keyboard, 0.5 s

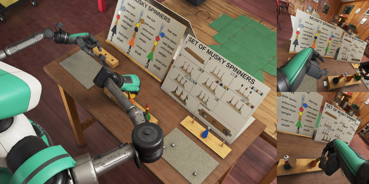R -28 1033 797, 0 98 20, 95 -7 32, 0, tips 18 35 106, 19 55 108, 7 44 68, -10 42 61, -21 40 55. L -189 1003 993, 68 50 -54, -62 0 -78, 14, tips 15 -27 124, 15 -68 126, 6 -43 74, -10 -40 66, -21 -39 60. Base. Camera 1181, 0 80 60, 100 -1 0

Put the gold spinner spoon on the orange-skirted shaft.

R> f11 L> x1
